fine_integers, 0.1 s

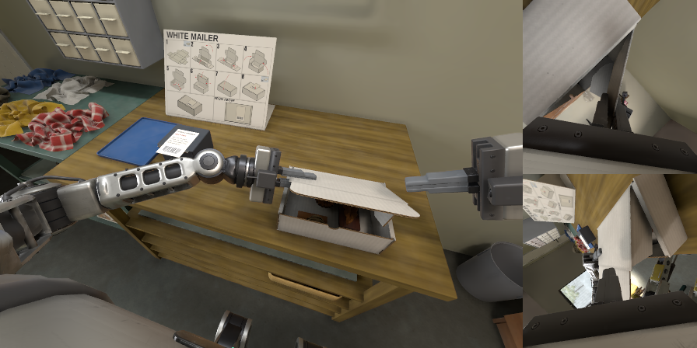R 392 -160 194, 5 86 -51, -32 -47 -82, 0. L 409 6 127, 24 -96 -15, 56 1 83, 8. Base. Head 17 48. Camera 115 23 455, 64 19 -74, 29 -96 0
39225,-16020,19415,-20741,3701,1381,0,40939,607,12664,15851,6910,-2423,843,0,0,0,2950,8383

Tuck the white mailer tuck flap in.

38217,-13228,19929,-22030,2730,943,20,40935,584,12630,15770,6912,-2463,41,-1,-3,-1,2944,8378
